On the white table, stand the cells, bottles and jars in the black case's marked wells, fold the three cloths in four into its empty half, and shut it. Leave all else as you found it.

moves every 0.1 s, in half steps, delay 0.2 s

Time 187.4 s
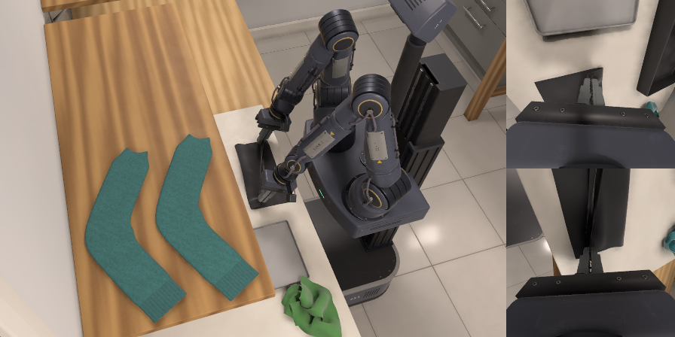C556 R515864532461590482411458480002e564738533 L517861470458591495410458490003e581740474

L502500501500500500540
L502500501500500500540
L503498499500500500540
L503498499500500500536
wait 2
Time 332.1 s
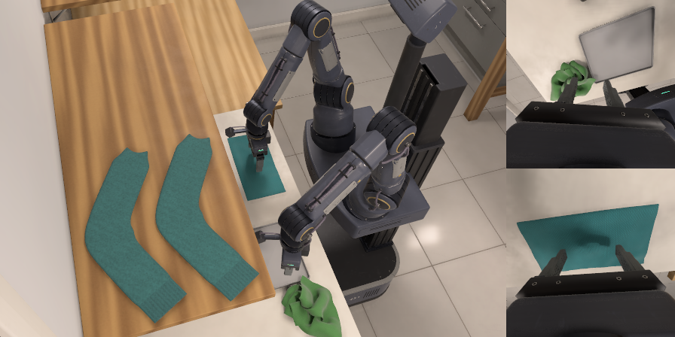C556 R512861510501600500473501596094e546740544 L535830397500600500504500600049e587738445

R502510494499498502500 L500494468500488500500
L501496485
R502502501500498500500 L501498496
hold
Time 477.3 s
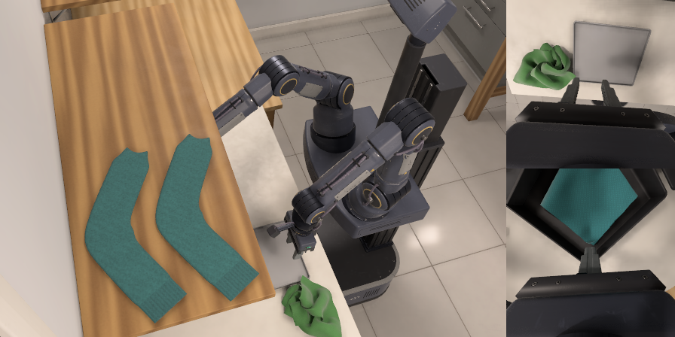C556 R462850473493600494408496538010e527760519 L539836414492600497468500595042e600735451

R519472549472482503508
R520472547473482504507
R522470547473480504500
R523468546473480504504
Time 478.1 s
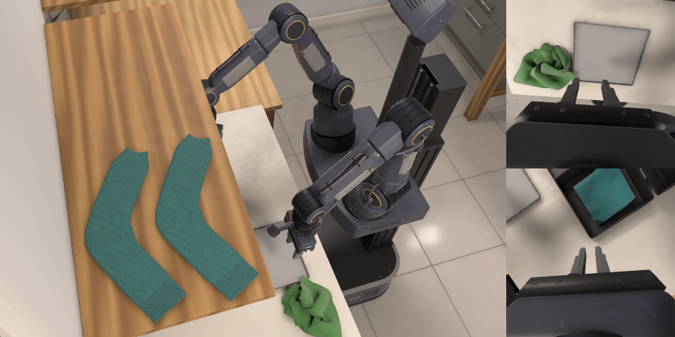C556 R470837492494589454401500513020e533746556 L539836414492600497468500595042e600735451

R528486537473484499500
R528494535472486497503
R528498530470486496500
R530500531470486496500
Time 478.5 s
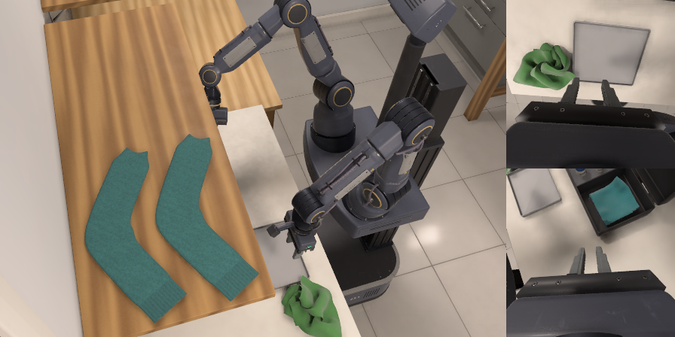C556 R475833501501577436400501499023e534746569 L539836414492600497468500595042e600735451

R532500532470486496500
R530500531470488496504
R530500531468488495500
R530500531470486496500
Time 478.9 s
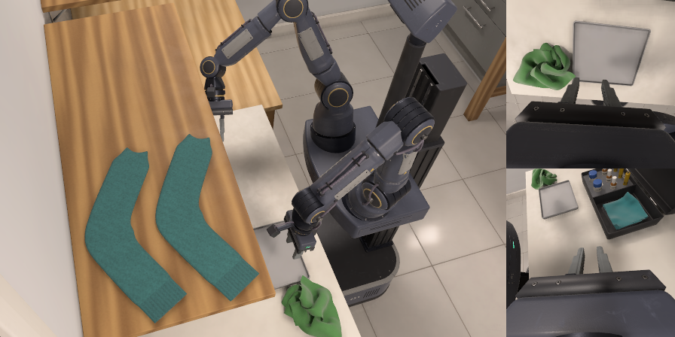C556 R481833508510561421401503489027e533749577 L539836414492600497468500595042e600735451

R531500534470486496500
R531498534470486496500
R528500530472488495500
R521498524476490496503
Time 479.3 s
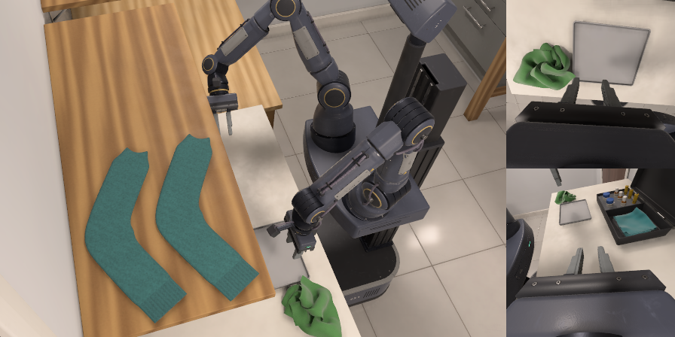C556 R487833515520541411402502479027e529754582 L539836414492600497468500595042e600735451

R517498518484492499500
R515500513488494498500
hold
R504498501498500499500
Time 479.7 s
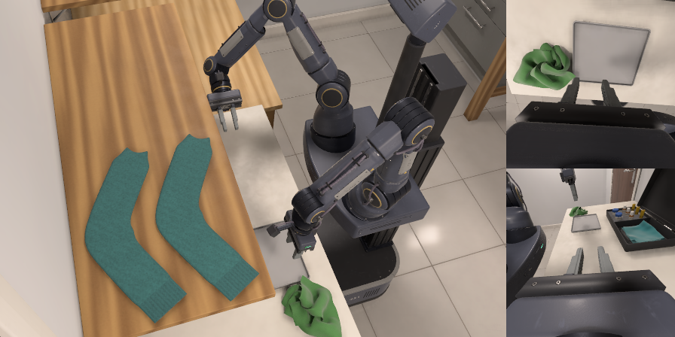C556 R491833520527526407404500472028e525758586 L539836414492600497468500595042e600735451

hold
hold
hold
hold
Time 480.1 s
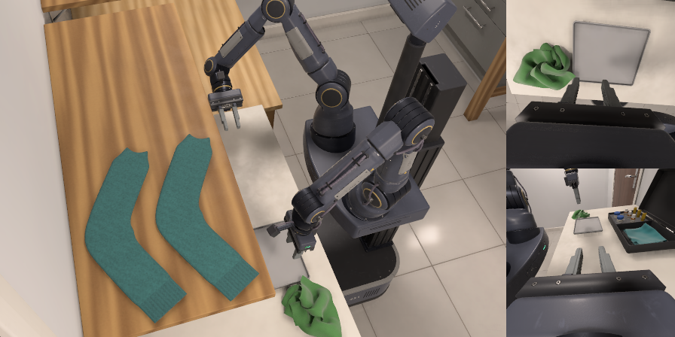C556 R492833520527524407404500472030e525759586 L539836414492600497468500595042e600735451

hold
hold
R503500497
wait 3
L503500499498498499500
L503502497497494497500
L504504495496490494500
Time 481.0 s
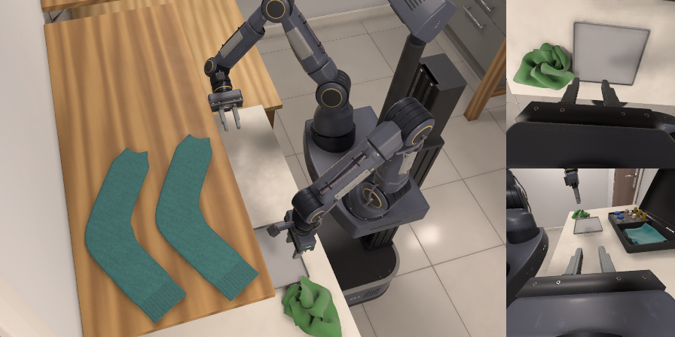C556 R492833520527524407404500472030e525759586 L539836414492600497468500595042e600735451

L502504494494486492497
L503506492493484489500
L505508491489480488500
L506508489487476487497
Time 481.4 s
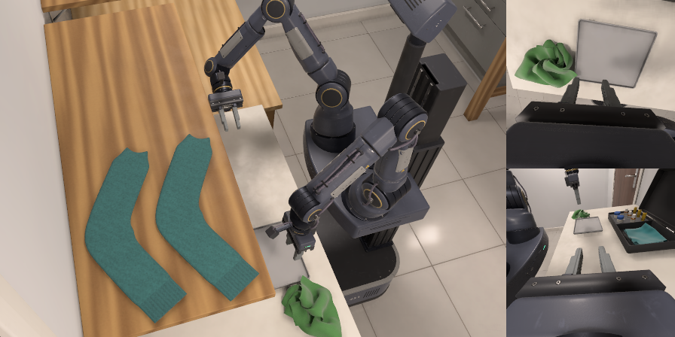C556 R492833520527524407404500472030e525759586 L539837413498600493460506592042e593736456

L506508489488476485496
L506510489489474484500
L506510489488474485500
L504508487486474485500
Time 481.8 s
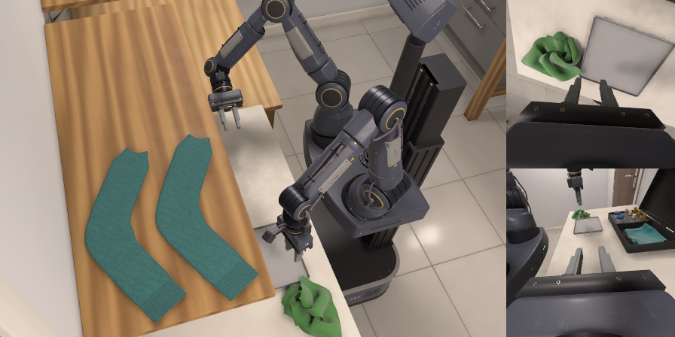C556 R492833520527524407404500472030e525759586 L540839411510598485446518582035e581739465

L506508489488476485496
L506510489488474485500
L506508489488474485500
L505508491489474484500
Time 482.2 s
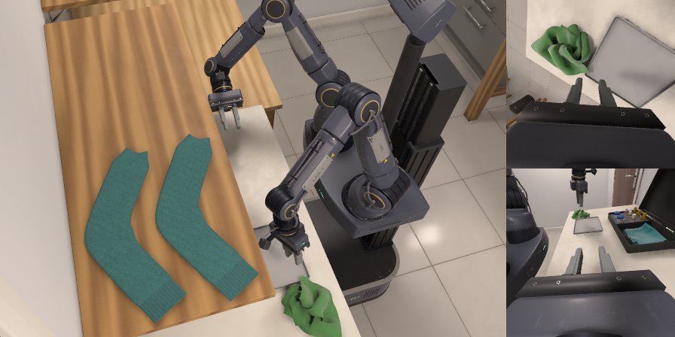C556 R492833520527524407404500472030e525759586 L540841409525595479435532568031e568745471

L505508491489474484496
L506508489486474485500
L505508491486476485500
L505508491488476485500e448548510
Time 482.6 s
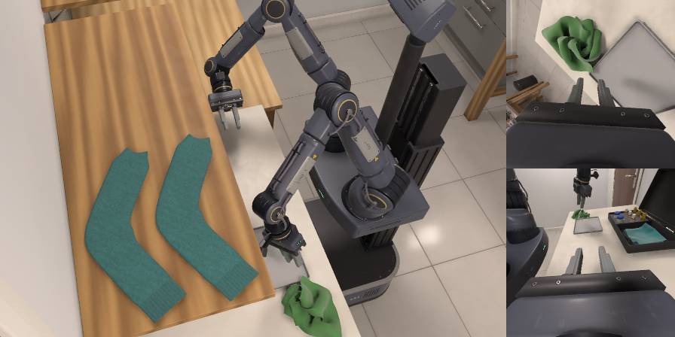C556 R492833520527524407404500472030e525759586 L541843407541589477427546551027e557753475

L505508491488474485496
L505508491488474485500
L507508492488476485500
L509514492490478486500
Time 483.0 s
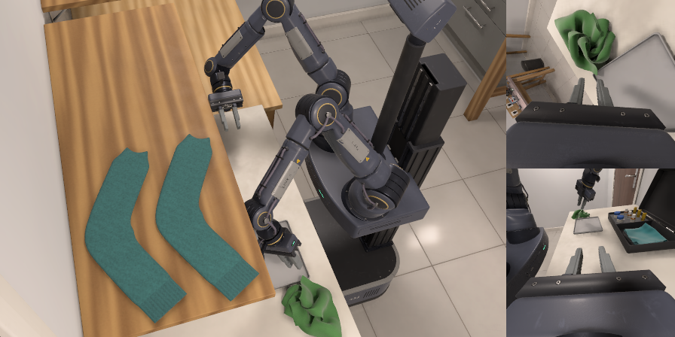C556 R492833520527524407404500472030e525759586 L542845405555581478426559531023e546763476

L509522492491480489500
L513532494494488494500
L516540495
L516540495
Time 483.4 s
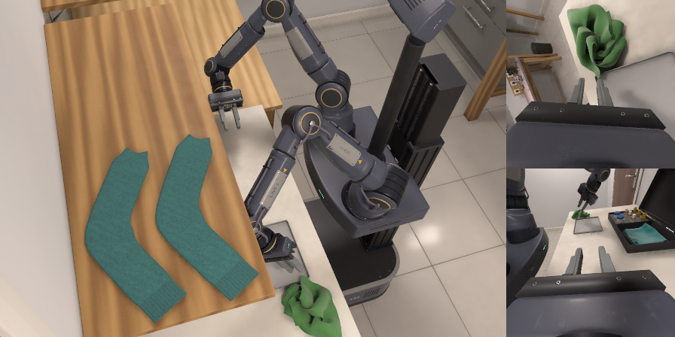C556 R492833520527524407404500472030e525759586 L543849403565573482428568515023e539771475

L512534496
L509524497
L509516499
L507510498
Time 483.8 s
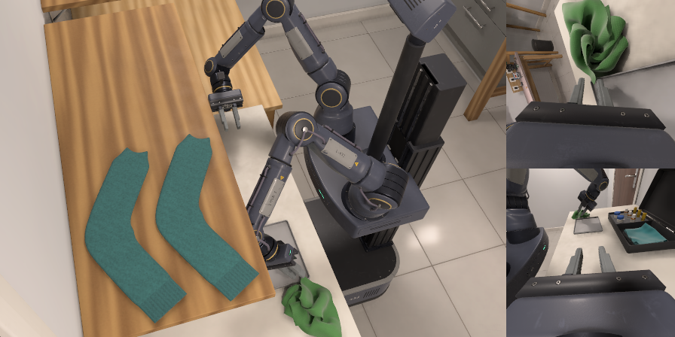C556 R492833520527524407404500472030e525759586 L546857403566573482428568514023e537774474

hold
hold
hold
hold
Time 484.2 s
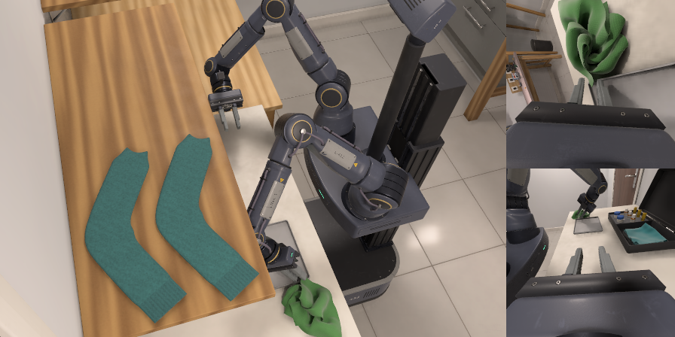C556 R492833520527524407404500472030e525759586 L546859402566573482428568514023e537775473

hold
L501500496
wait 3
L504500499
L506502500
L508504501
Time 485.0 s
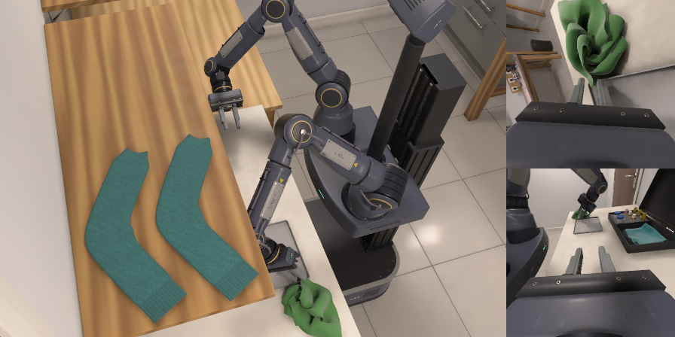C556 R492833520527524407404500472030e525759586 L546859402566573482428568514023e537775473

L509506499
L511506498
L511506498
L511504498
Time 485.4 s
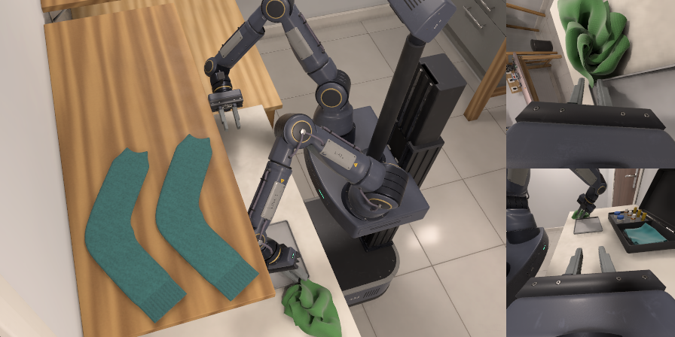C556 R492833520527524407404500472030e525759586 L548860402566573482428568514023e537775473

L511502498
L514502496
L514500496
L500500500
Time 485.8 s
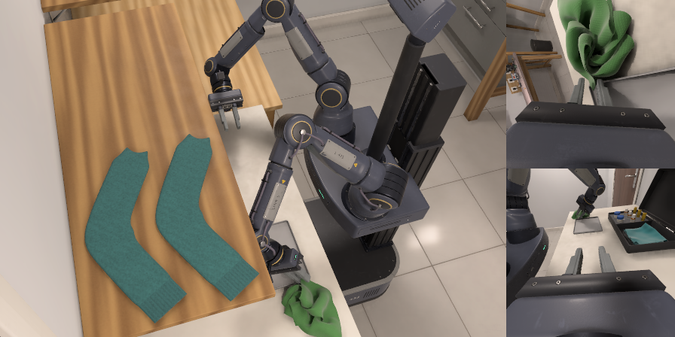C556 R492833520527524407404500472030e525759586 L550861402566573482428568514023e537775473

L496500501
hold
hold
hold
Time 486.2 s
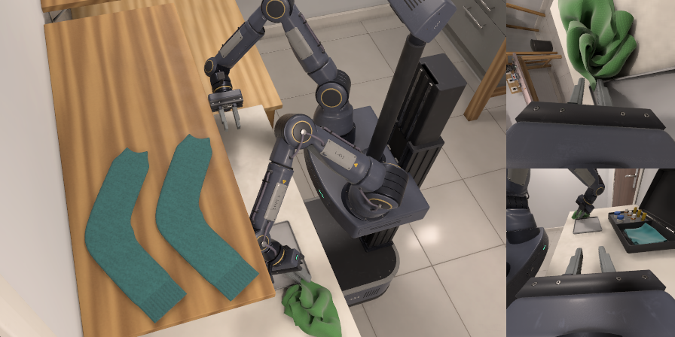C556 R492833520527524407404500472030e525759586 L550860402566573482428568514023e537775473

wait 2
L504500499
L507498498
L509498497
L509498497
L509498497
L509500497
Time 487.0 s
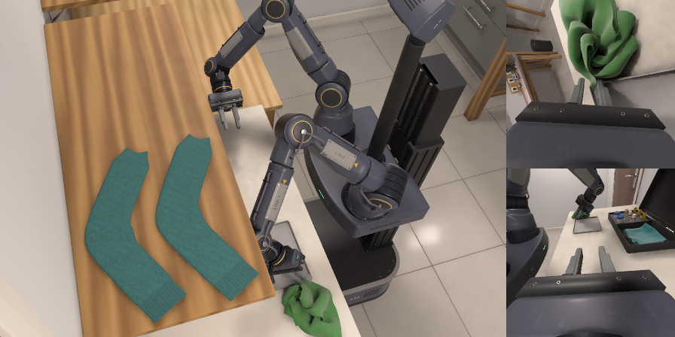C556 R492833520527524407404500472030e525759586 L551860401566573482428568514023e537774473

L509500499
L509500499
hold
hold
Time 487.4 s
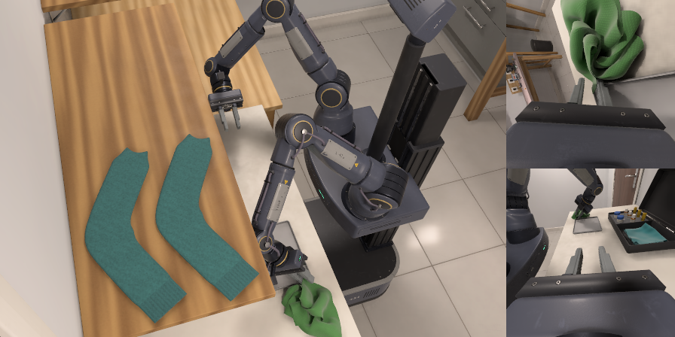C556 R492833520527524407404500472030e525759586 L552860401566573482428568514023e537774472

hold
L503498499500500500490
hold
hold
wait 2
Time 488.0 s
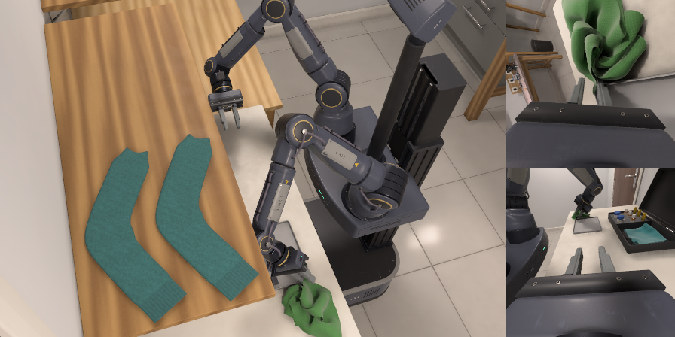C556 R492833520527524407404500472030e525759586 L553860401566573482428568514014e537774472

hold
L502500501
L504502501
L506502502
L505502504
